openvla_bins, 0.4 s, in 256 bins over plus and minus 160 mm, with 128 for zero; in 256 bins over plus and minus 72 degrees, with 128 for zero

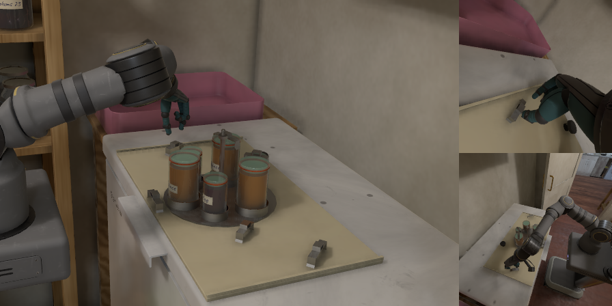R -128 -60 1390, -5 92 39, 61 -28 74, 18, tips 13 18 105, 13 61 105, 6 37 62. Base. Camera 562, 5 -92 -39

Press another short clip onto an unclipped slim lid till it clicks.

128 147 136 128 128 128 59 128 128 128 128 128 128 128 128 128 128 128 128
